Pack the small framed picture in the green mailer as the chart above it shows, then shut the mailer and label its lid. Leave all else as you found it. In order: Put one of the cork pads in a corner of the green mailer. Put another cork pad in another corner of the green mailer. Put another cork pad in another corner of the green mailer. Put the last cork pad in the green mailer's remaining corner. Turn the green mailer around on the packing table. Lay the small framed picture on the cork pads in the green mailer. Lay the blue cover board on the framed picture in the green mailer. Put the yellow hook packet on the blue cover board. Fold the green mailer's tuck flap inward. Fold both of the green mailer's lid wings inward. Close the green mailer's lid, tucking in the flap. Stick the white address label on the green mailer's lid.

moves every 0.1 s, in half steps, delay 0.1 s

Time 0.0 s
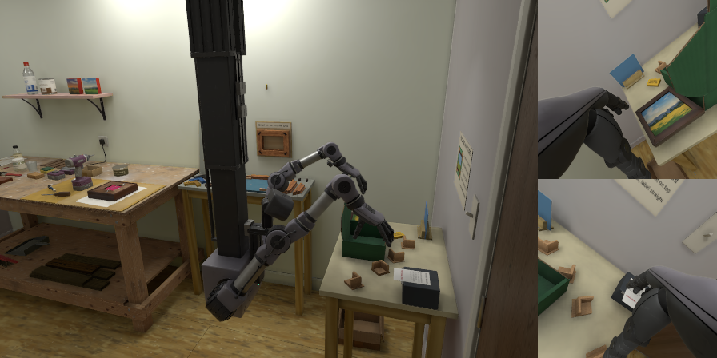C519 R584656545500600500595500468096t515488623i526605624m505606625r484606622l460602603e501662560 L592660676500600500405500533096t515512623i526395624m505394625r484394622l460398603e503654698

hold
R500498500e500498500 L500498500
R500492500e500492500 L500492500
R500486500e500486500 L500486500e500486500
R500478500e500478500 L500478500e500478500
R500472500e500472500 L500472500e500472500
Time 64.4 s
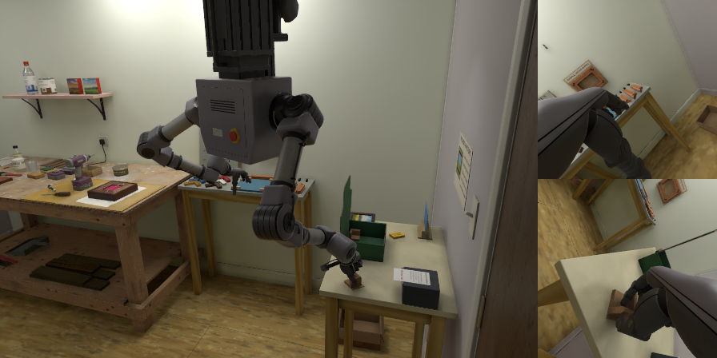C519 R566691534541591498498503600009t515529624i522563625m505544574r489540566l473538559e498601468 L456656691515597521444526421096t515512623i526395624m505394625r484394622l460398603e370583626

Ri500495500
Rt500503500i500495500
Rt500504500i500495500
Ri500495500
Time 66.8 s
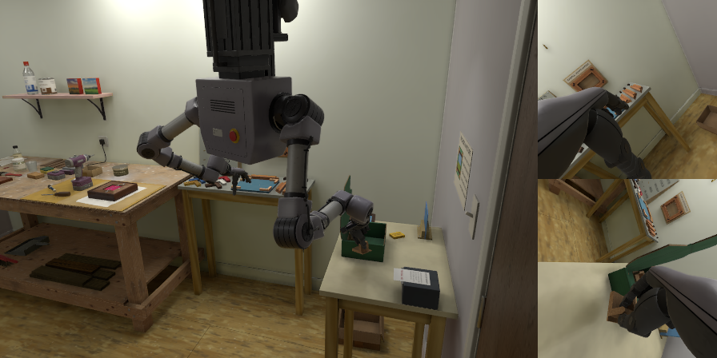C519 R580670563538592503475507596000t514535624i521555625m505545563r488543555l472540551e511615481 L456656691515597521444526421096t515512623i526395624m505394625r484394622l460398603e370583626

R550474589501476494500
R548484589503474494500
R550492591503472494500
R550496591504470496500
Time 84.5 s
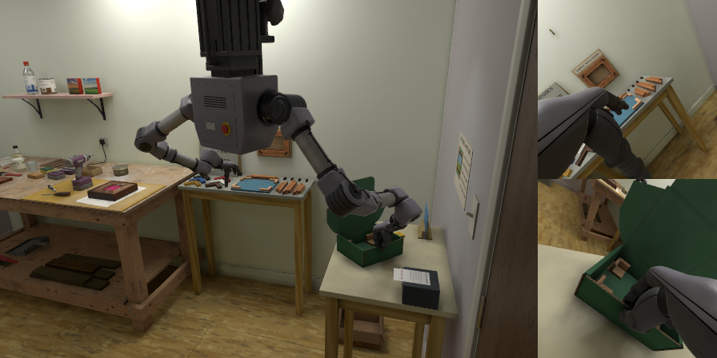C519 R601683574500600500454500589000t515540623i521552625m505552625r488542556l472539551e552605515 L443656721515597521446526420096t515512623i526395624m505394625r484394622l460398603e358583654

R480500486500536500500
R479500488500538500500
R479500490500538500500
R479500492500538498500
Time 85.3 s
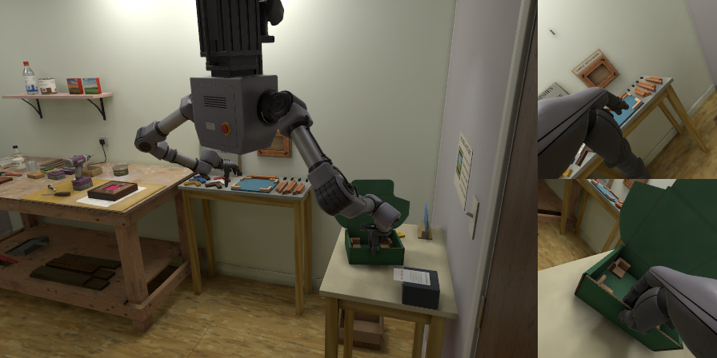C519 R592683570500600499508501600000t515540623i521552625m505552625r488542556l472539551e541595497 L443656721515597521446526420096t515512623i526395624m505394625r484394622l460398603e358583654

R478502502500538500500
R480502504500538500500
R481500506500538498500
R481500508500538498500
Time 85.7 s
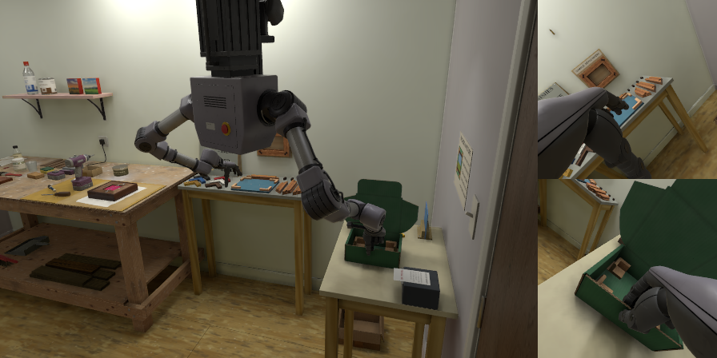C519 R588683571500600500535500594000t515540623i521552625m505552625r488542556l472539551e530599496 L443656721515597521446526420096t515512623i526395624m505394625r484394622l460398603e358583654

R483500510500538500500
R485500512500538500500
R485500512500538500500
R485500512500536498500
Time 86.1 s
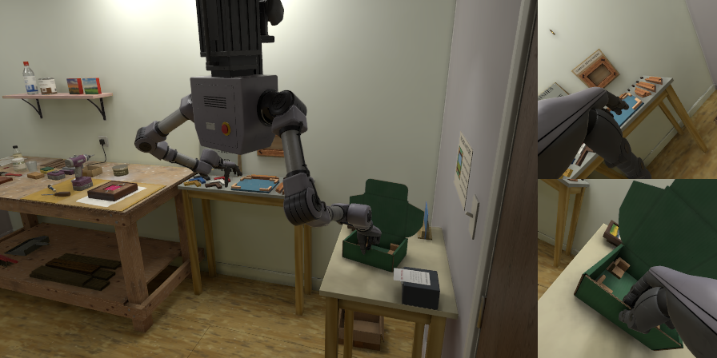C519 R584683573500600500560500580000t515540623i521552625m505552625r488542556l472539551e517605499 L443656721515597522446526420096t515512623i526395624m505394625r484394622l460398603e358583654

R489500513500538498500
R490500517500538500500
R492500519500538500500
R492500519500538500500
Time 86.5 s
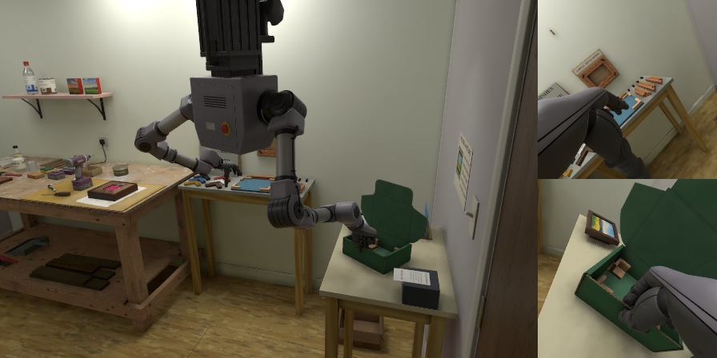C519 R581683575500600500579500561000t515540623i521552625m505552625r488542556l472539551e506611507 L443656721515597522446526420096t515512623i526395624m505394625r484394622l460398603e358583654

R494500517498536500500
R498500518498536500500
R498500520500538500500
R500500522500538500500
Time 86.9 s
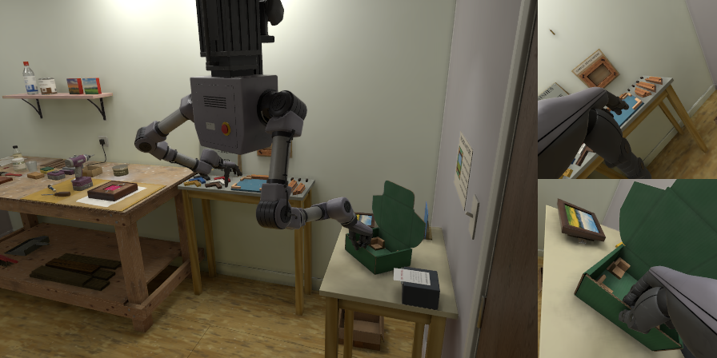C519 R580683579500600500593500537000t515540623i521552625m505552625r488542556l472539551e497617519 L443656721515597522446526420096t515512623i526395624m505394625r484394622l460398603e358583654

R502500522500538500500
R504500522500536500500
R504500522498536500500
R506502521498538500500
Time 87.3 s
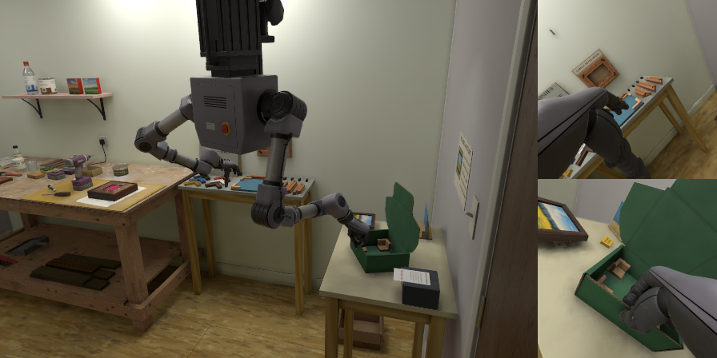C519 R581683584500600501600500509000t515540623i521552625m505552625r488542556l472539551e493621531 L443656721515597522446526420096t515512623i526395624m505394625r484394622l460398603e358583654

R511502523500538500500
R510502519500538500500
R512502517498534500500
R510502515500530500500t504523490i499487494m500488494r500501500l500501500
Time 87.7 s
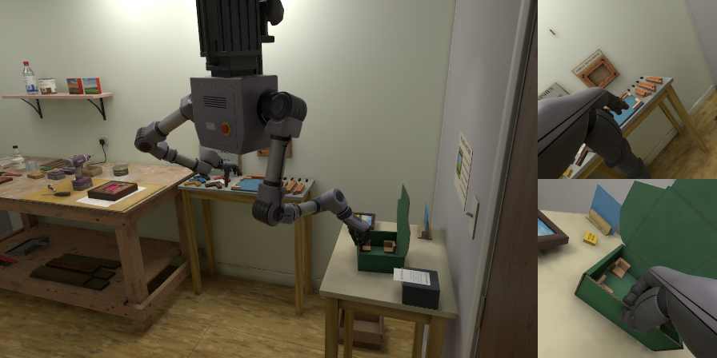C519 R582684588500600500598500481000t515540623i521552625m505552625r488542556l472539551e493625543 L443656721515597522446526420096t515512623i526395624m505394625r484394622l460398603e358583654

R507502509500518500500t501508497i500496498m500496498r500501500
Rt500499500i500501500m500501500r500499500l500499500
Rr500499500l500499500
R500500500500500500500i500501500m500501500
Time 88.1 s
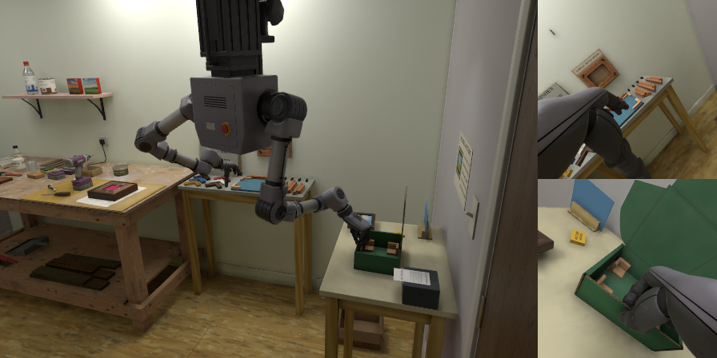C519 R584684590500600500595500468000t515539624i521553625m505553625r488543556l472540551e495626549 L443656721515597522446526420096t515512623i526395624m505394625r484394622l460398603e358583654

Rt500500499i500501500
Rt500498500i500503500m500503500
Rt500493500i501507500m500508500r500499503l500499502
Rt500490500i501510500m500511500r500499505l500499505
Rt500489500i501511500m500511500r500499505l500498505
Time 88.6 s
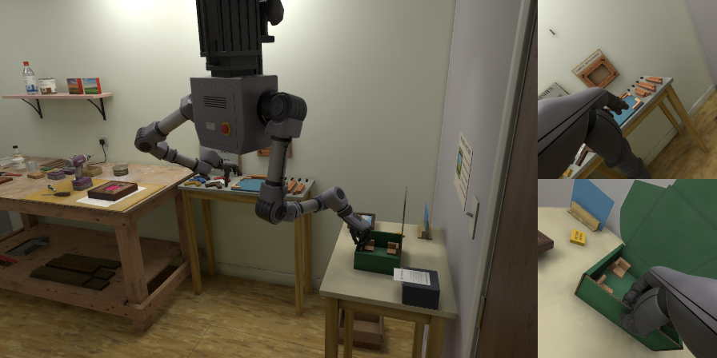C519 R584684590500600500595500468011t515533624i522559625m505559625r488541557l473538552e495626549 L443656721515597522446526420096t515512623i526395624m505394625r484394622l460398603e358583654

Rt500494500r500499506l500499505
Rr500499505l500500504
Rr500500504
Rr500500502
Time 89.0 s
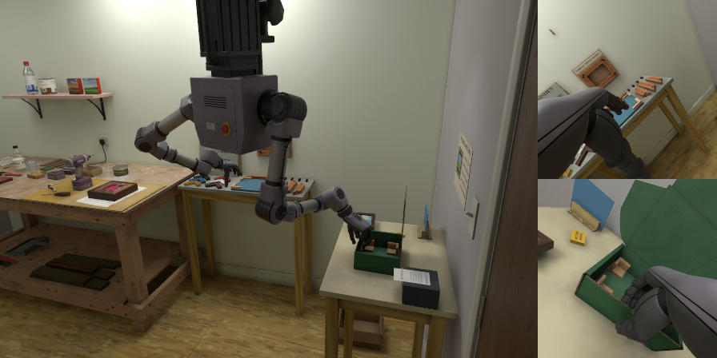C519 R584684590500600500595500468027t515526624i522568625m505568625r489540565l473537559e495626549 L443656721515597522446526420096t515512623i526395624m505394625r484394622l460398603e358583654

R500498500t500500501
R500488500
R500476500
R500462500
R500452500
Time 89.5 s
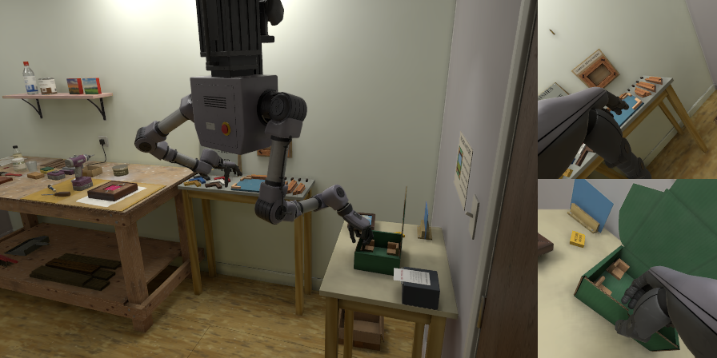C519 R584681590500600500595500468028t515525625i522568625m505568625r489540566l473538559e495626549 L443656721515597522446526420096t515512623i526395624m505394625r484394622l460398603e358583654

R500450500
R500456500
R500472500
hold
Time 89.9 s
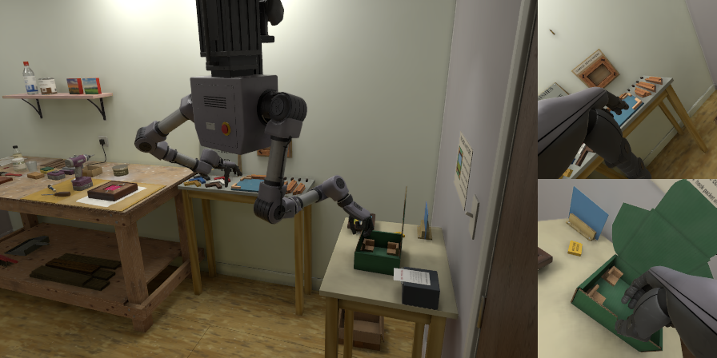C519 R584672590500600500595500468027t515526625i522568625m505568625r489540566l473538559e494626550 L443656721515597522446526420096t515512623i526395624m505394625r484394622l460398603e358583654

hold
hold
R498474496500496498500
R493450493498492496500
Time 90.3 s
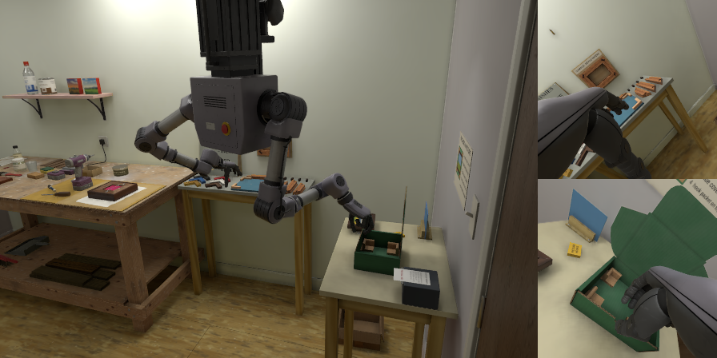C519 R584670590500600500595500468027t515526625i522568625m505568625r489540566l473538559e494626550 L443656721515597522446526420096t515512623i526395624m505394625r484394622l460398603e358583654

R486446485497482490500
R480454478496472484500
R475464473496468482500
R475470473498466482500
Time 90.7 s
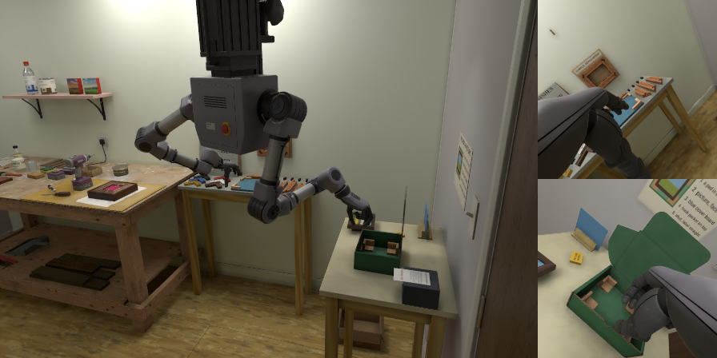C519 R581660587507600498598493480027t515526625i522568625m505568625r489540566l473538559e487624546 L443656721515597521446526420096t515512623i526395624m505394625r484394622l460398603e358583654

R475470471500466480500
R474472469500466480500
R477472470502466482500
R477474470504468481500
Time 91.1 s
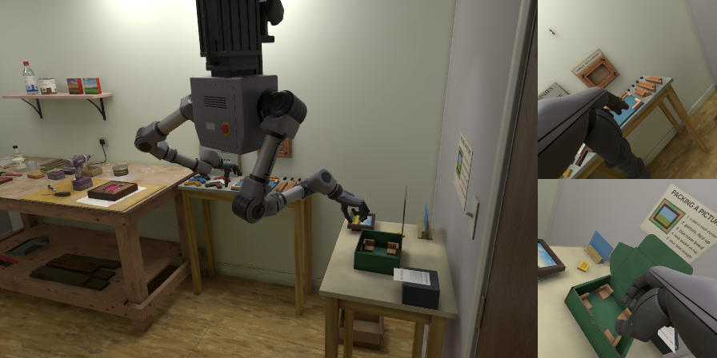C519 R577653581521598500598479505027t515526625i522568625m505568625r489540566l473538559e476616533 L443656721515597521446526420096t515512623i526395624m505394625r484394622l460398603e358583654

R476472468504468481500
R477474470504468481500
R481478474504470485500
R486482479505476489500
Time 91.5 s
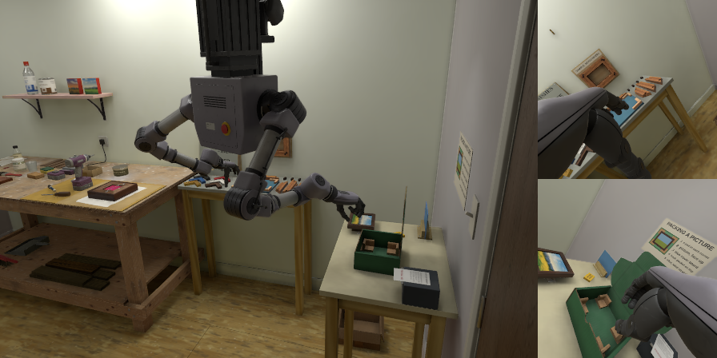C519 R572647575533594509590465527027t515526625i522568625m505568625r489540566l473538559e475603509 L443656721515597521446526420096t515512623i526395624m505394625r484394622l460398603e358583654

R490486483505482491500
R489490489505486493500
R493494495504490496500
hold
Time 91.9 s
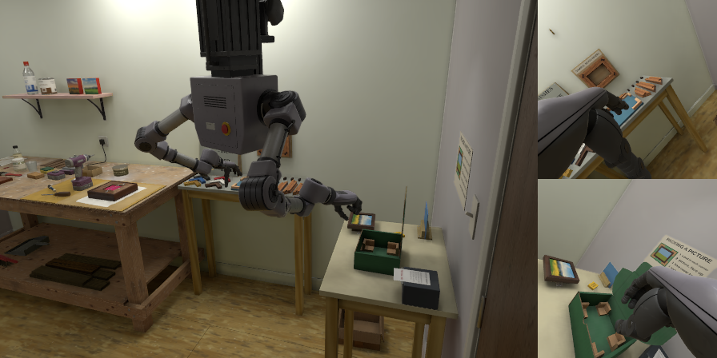C519 R569644572538591517582459539027t515526625i522568625m505568625r489540566l473538559e489588488 L443656721515597521446526420096t515512623i526395624m505394625r484394622l460398603e358583654

R500500500
hold
hold
B500496495
B501490485
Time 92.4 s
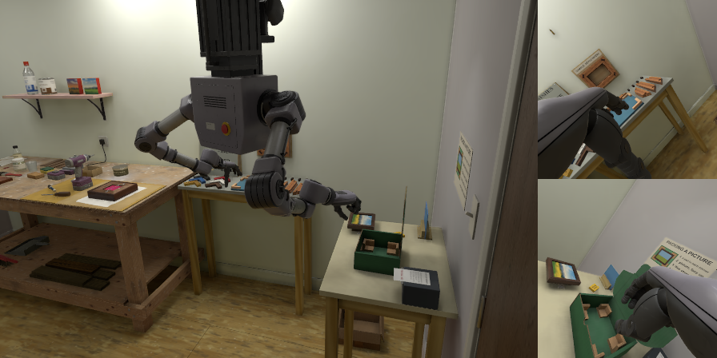C519 R569644572538591519581458540027t515526625i522568625m505568625r489540566l473538559e492586486 L443656721515597521446526420096t515512623i526395624m505394625r484394622l460398603e358583654

B502483473
B503478463
B503471453
B503466445
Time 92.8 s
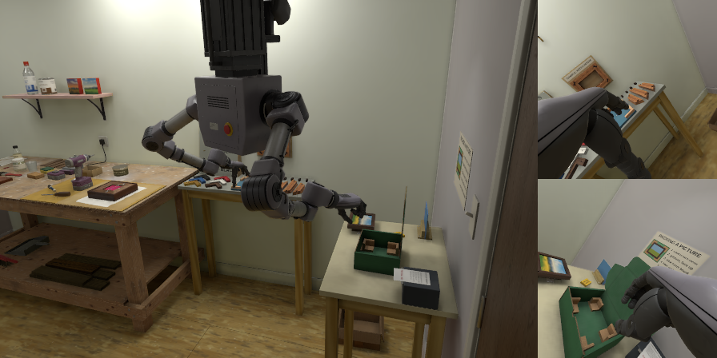C519 R572644561539591516584458534027t515526625i522568625m505568625r489540566l473538559e490586481 L457656719516597520441526424096t515512623i526395624m505394625r484394622l460398603e368583657

B503460437
B503457431
B503453424
B503452422
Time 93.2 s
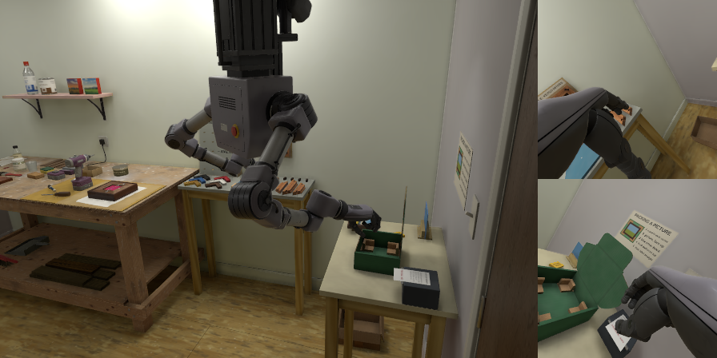C519 R578644531541591509589458518027t515526625i522568625m505568625r489540566l473538559e482586467 L493656707519597517428526436096t515512623i526395624m505394625r484394622l460398603e394583663

B503450419
B503450419
B503450419
B504453423
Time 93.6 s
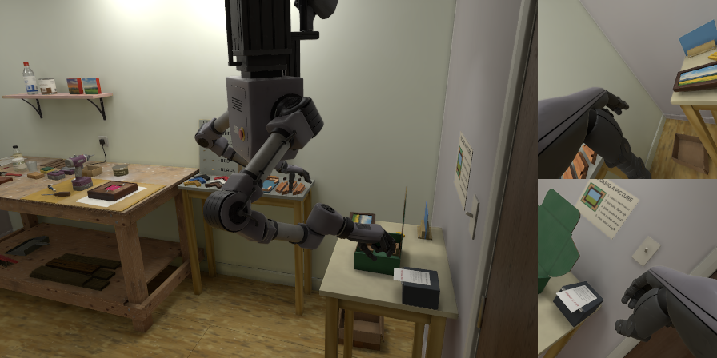C519 R576644492542591499591458497027t515526625i522568625m505568625r489540566l473538559e468586452 L535656683523597512415526455096t515512623i526395624m505394625r484394622l460398603e429583663

B503455428
B503458431
B503462438
B503467447
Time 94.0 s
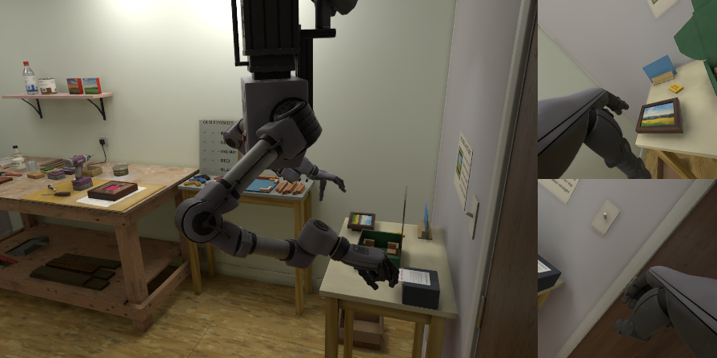C519 R567643456541591489588458477027t515526625i522568625m505568625r489540566l473538559e453586441 L569656652525597507407526474096t515512623i526395624m505394625r484394622l460398603e461583656

B503472455
B502479465
B502485475
B501492487
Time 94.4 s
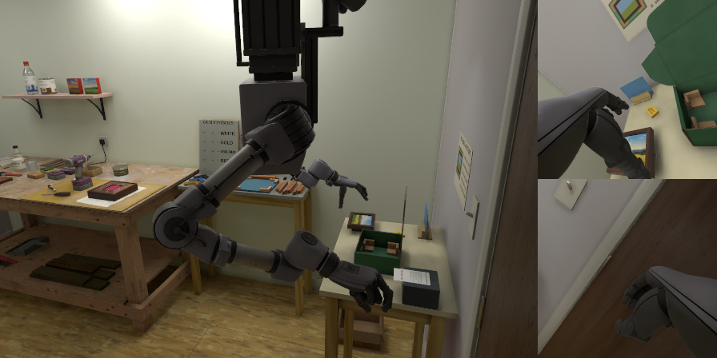C519 R557643435539591484584458465027t515526625i522568625m505568625r489540566l473538559e442585437 L586656629526597503404526488096t515512623i526395624m505394625r484394622l460398603e479583648

hold
hold
hold
hold
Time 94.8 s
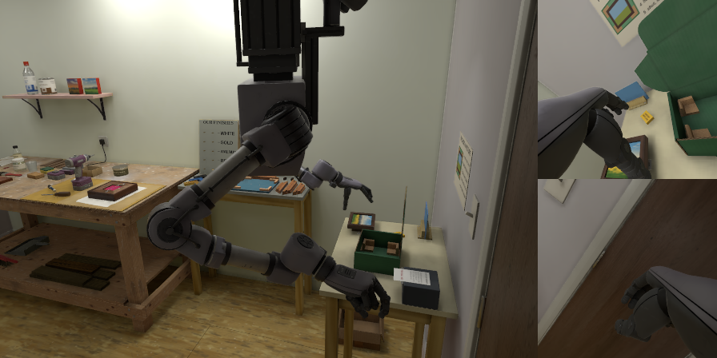C519 R555644432539591483583458463027t515526625i522568625m505568625r489540566l473538559e440586436 L588656625526597503404526490096t515512623i526395624m505394625r484394622l460398603e482583647

hold
L509506507503506506500
L518514514505512512500
L522518522505514513500
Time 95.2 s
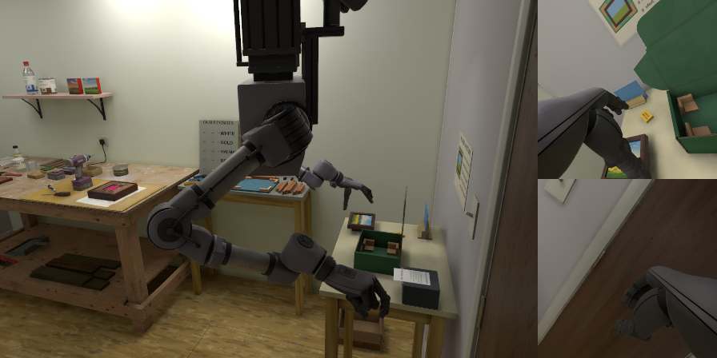C519 R555644432539591483583458463027t515526625i522568625m505568625r489540566l473538559e440586436 L589657626523597503403523493096t515512623i526395624m505394625r484394622l460398603e483584647

L519520528507516513500
L520520536509520513500
L521520544509520513500
L523520548507516513500
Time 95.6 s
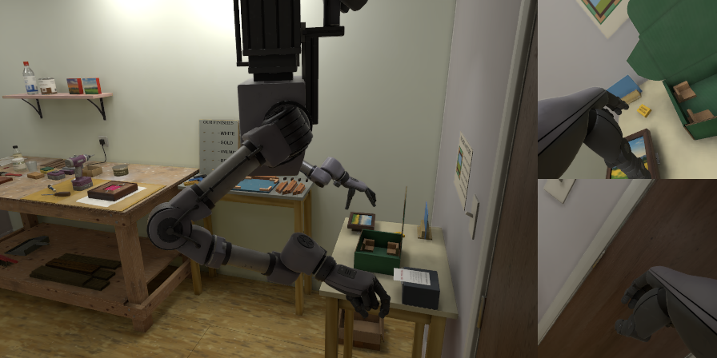C519 R555644432539591483583458463027t515526625i522568625m505568625r489540566l473538559e440586436 L593661633514599506401514507096t515512623i526395624m505394625r484394622l460398603e489585648

L525520546505514512500
L527522543501512508500
L525522542499510508500
L514522533499512506500
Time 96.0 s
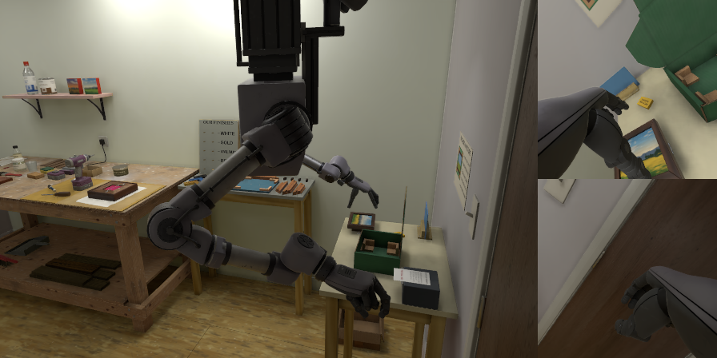C519 R555644432539591483583458463027t515526625i522568625m505568625r489540566l473538559e440586436 L598666643507599507402506517096t515512623i526395624m505394625r484394622l460398603e496585650

L505524528501516506500
L498530520500516504500
L498532514500514504500
L496522504
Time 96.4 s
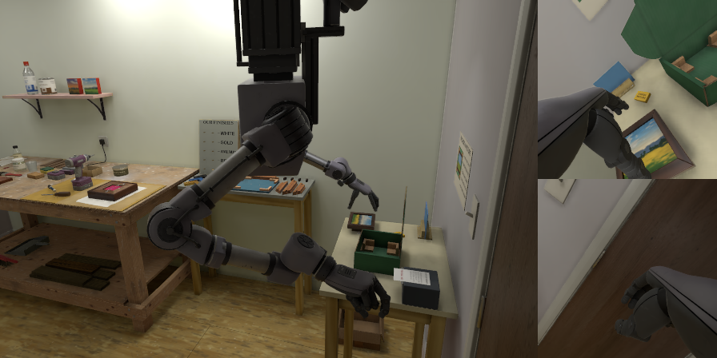C519 R555644432539591483583458463027t515526625i522568625m505568625r489540566l473538559e440586436 L600672648504600506404503527096t515512623i526395624m505394625r484394622l460398603e501587650

hold
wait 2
Lt500501500i500498500
Lt500507497i501491495m500495497r500498499
Lt500516492i502481489m500490494r499492495l499495497
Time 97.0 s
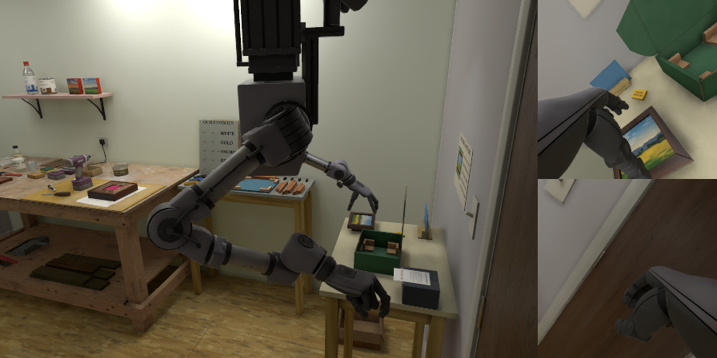C519 R555644432539591483583458463027t515526625i522568625m505568625r489540566l473538559e440586436 L599673648504600506404502529096t515512623i526394624m505394625r484394622l460398603e502589649

Lt500520488i503478484m500482488r498483489l497487490
Lt500518487i502481484m500481486r498482487l496481483
Li501490489m500487490r498483486l496483482
Li501495494m500491492
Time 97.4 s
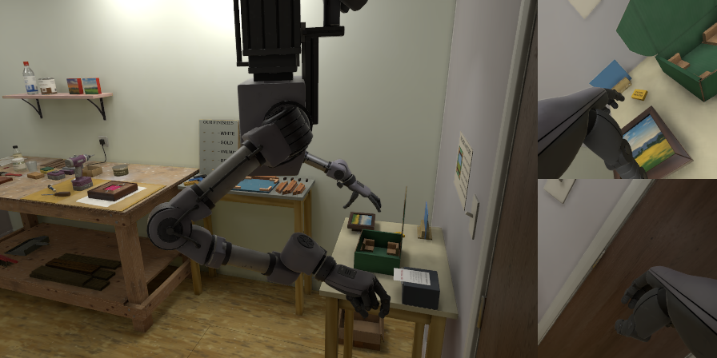C519 R555644432539591483583458463027t515526625i522568625m505568625r489540566l473538559e440586436 L599673648504600506404502529096t515533611i528373611m505376614r482378612l458387595e502589649

Lm500495495r499494494
Ll499497496
L500506502t500497501i499505504m500505505r500504504l501505505
L500516502t500493504i499508508m500510509r501508508
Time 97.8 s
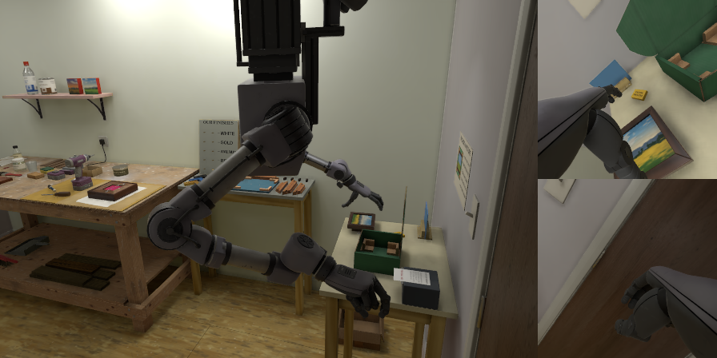C519 R555644432539591483583458463027t515526625i522568625m505568625r489540566l473538559e440586436 L599673648504600506404502529096t515537607i529368605m505367605r481367602l456377585e502589649

L500530500t500494505i499511509m500511509r501511510l501505506
L500542500t500496505i499505504m500505504r501505504l500502502
L500548500t500496505i500502501r500504503
L500542498t500493504i500504502m500502501
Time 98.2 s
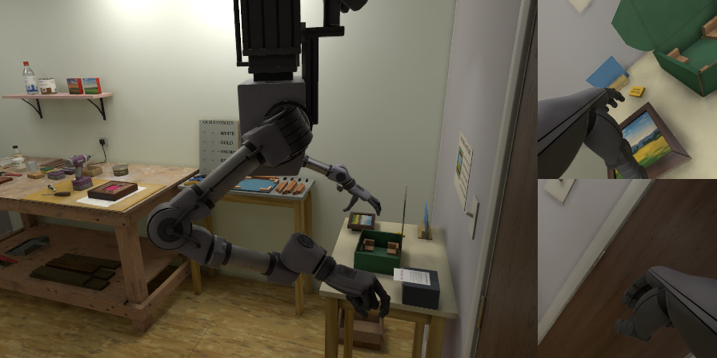C519 R555644432539591483583458463027t515526625i522568625m505568625r489540566l473538559e440586436 L599679649504600506404502529096t515531613i528378614m505378615r482377611l457384593e503595645

L500538500t500501499i500501501m500501501r500501501
L500534500t500500501i500499500m500499500
L500528500t500494504i500502501m500502501
L500520500t500501500i500501501m500501501
